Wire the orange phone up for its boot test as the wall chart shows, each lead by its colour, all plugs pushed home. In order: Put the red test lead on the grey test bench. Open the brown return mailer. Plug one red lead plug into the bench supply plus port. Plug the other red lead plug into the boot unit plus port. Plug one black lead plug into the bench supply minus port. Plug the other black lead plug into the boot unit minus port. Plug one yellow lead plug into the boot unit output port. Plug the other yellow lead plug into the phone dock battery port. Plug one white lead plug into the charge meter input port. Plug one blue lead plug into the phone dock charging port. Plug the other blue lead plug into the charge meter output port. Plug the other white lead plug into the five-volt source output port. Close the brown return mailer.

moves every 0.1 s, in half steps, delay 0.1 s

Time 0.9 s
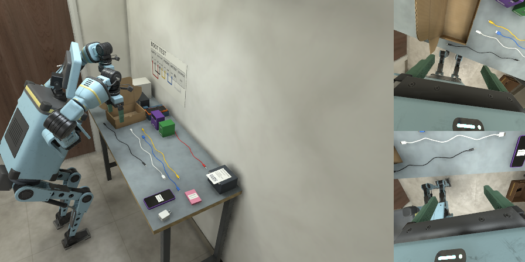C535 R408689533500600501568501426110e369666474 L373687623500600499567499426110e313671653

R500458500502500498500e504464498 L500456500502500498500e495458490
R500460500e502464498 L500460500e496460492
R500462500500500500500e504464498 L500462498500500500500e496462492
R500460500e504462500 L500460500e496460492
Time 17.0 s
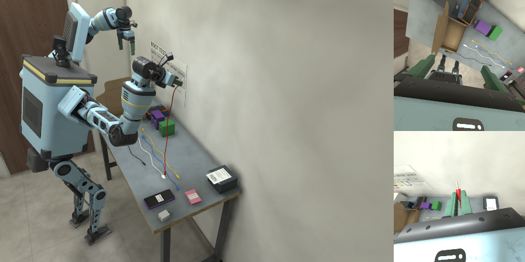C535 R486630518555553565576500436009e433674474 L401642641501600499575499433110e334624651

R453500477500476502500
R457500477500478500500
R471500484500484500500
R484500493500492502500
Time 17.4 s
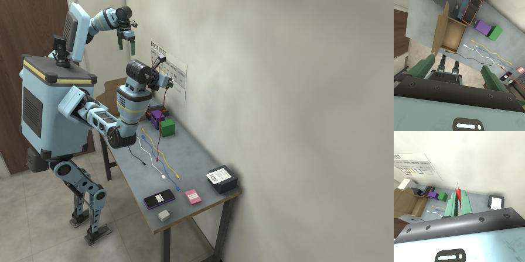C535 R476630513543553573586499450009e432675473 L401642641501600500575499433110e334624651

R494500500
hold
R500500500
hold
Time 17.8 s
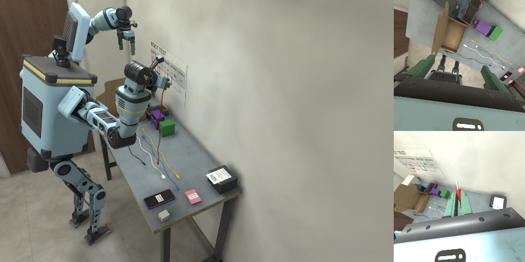C535 R475630513541553574587500451009e432675473 L401642641501600500575499434110e334624651

hold
hold
hold
hold
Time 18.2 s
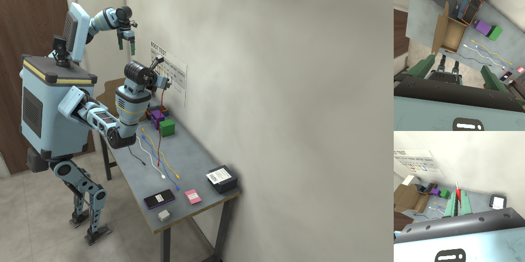C535 R475630513541553574587500451009e432675473 L401642641501600500575499433110e334624651

hold
hold
hold
hold
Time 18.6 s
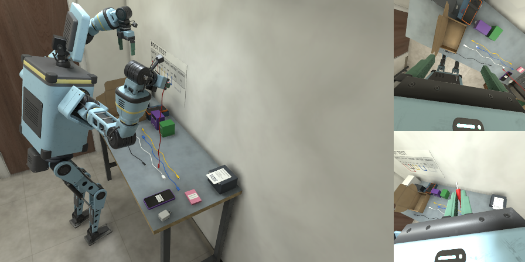C535 R475630513541553574587500451009e432675473 L401642641501600500575499433110e334624651

hold
hold
hold
hold
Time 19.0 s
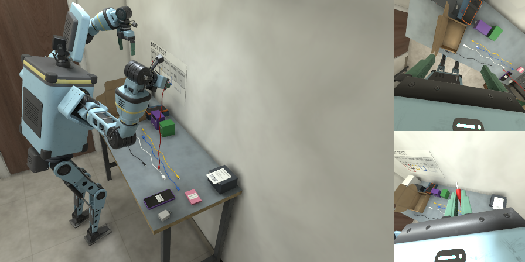C535 R475630513541553574587500451009e432675473 L401642641501600500575499433110e334624651

hold
hold
hold
hold
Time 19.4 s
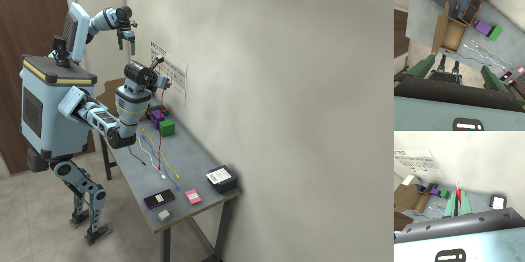C535 R475630513541553574587500451009e432675473 L401642641501600500575499433110e334624651

hold
hold
hold
hold
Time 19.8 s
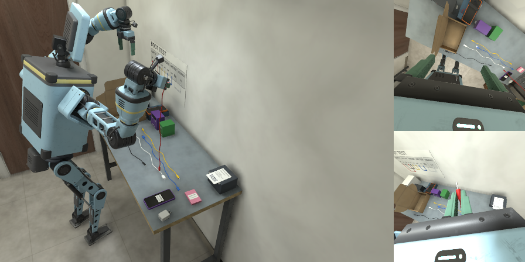C535 R475630513541553574587500451009e432675473 L401642641501600500575499433110e334624651

hold
hold
hold
hold
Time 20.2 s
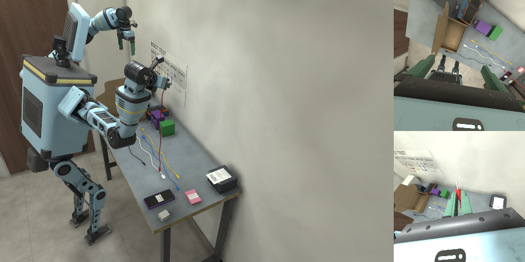C535 R475630513541553574587500451009e432675473 L401642641501600500575499433110e334624651

hold
hold
hold
hold
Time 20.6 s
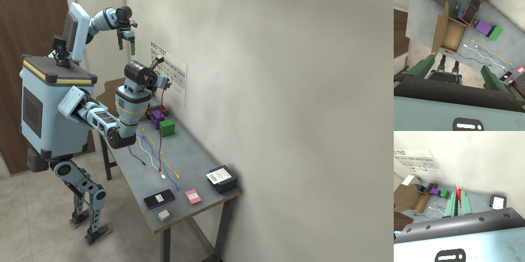C535 R475630513541553574587500451009e432675473 L401642641501600500575499433110e334624651

hold
hold
hold
hold
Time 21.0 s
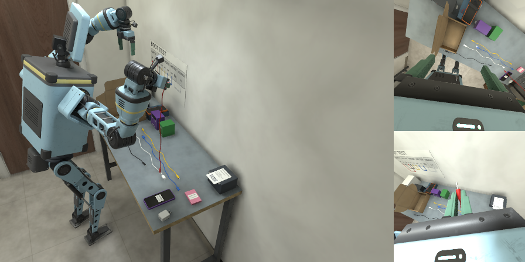C535 R475630513541553574587500451009e432675473 L401642641501600500575499433110e334624651

hold
hold
hold
R490518499494490502500
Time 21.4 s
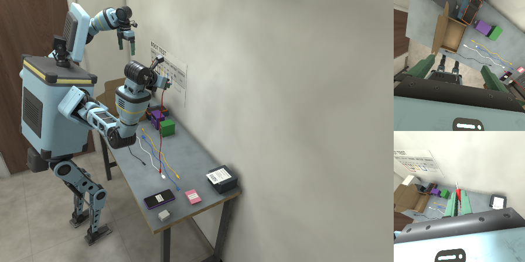C535 R475630513541553574587500451009e432675473 L401642641501600500575499433110e334624651

R480538499490482505500
R476548503488480507500e477514481
R473546510486480507500e475508478
R471540522488482507500e477506481
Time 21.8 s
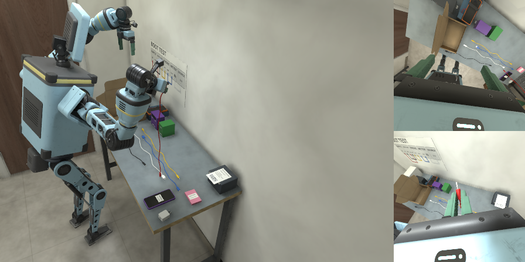C535 R471638513530560574593500462009e428678469 L401642641501600500575499433110e334623651

R468536530492484508500e479506483
R464544534490480507500e475504480
R458556536483474509500e467502476
R452564537479470509500e460492472
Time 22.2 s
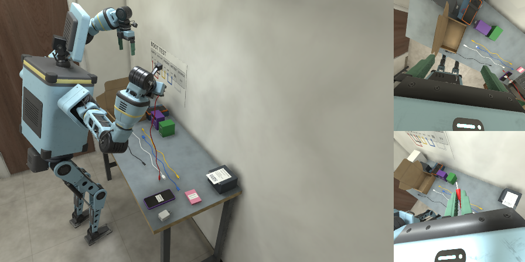C535 R464648520516568571597503476009e422679465 L401642641501600499575499434110e334624651

R445570543479468509500e458482471
R443568553479468509500e469482480
R444564563481472509500
R444560569481474509500
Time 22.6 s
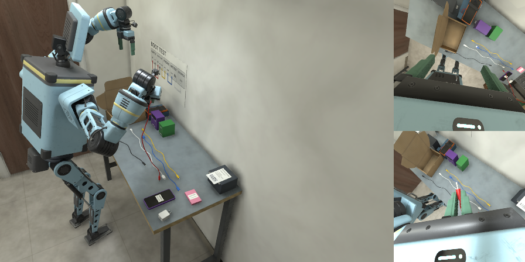C535 R453661529498578562600506496009e416676461 L401641640501600500575499433110e334623651

R443558573484474507500
R446558571484476507500
R446558571484476507500
R446560571486476505500
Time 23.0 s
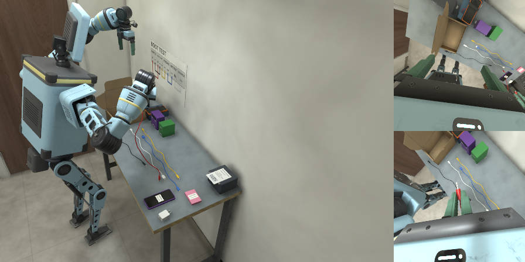C535 R441674544482585549598513514009e420674463 L401642641501600500575499434110e334623651

R448560569488478503500
R448562569488478503500
R450564567488480503500
R452568567488480503500
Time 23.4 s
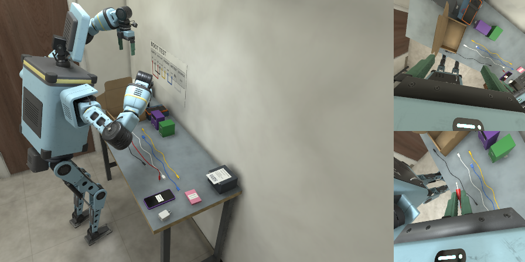C535 R429688559472589535594518529009e431672472 L401642641501600500575499433110e334623651

R452570565490482503500
R452574563492484504500
R456574559494486502500
R459576556494486498500e544522575
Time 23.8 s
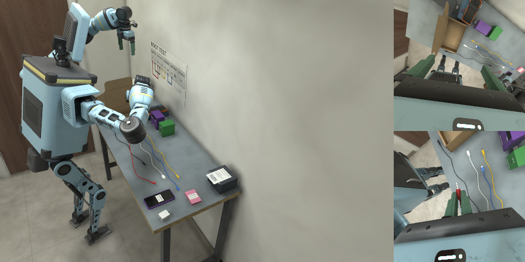C535 R417705575465591522588524541009e446676491 L401642641501600500575499433110e334623651

R461580556496488496500e538522574
R465584554502490492500
R469586550507492490500
R473592544507494488500
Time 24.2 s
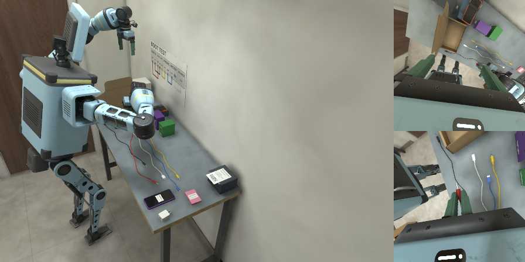C535 R408724587467593518585521549009e453683506 L401641641501600500575499433110e334623651

R475592543507496488500
R478588537507496490500
R482582533506496492500
R486568527506498492500
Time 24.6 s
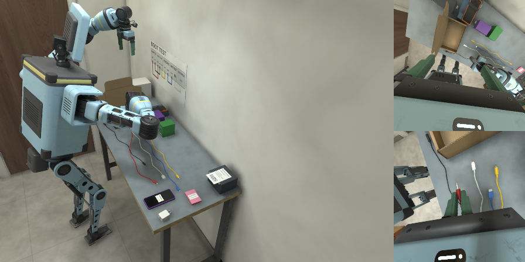C535 R402743596472594520584513553009e454693517 L401642641501600500575499433110e334624651

R491554523509500491500
R495550520509500489500e497522518
R495550516509500491500
R495548512506500492500
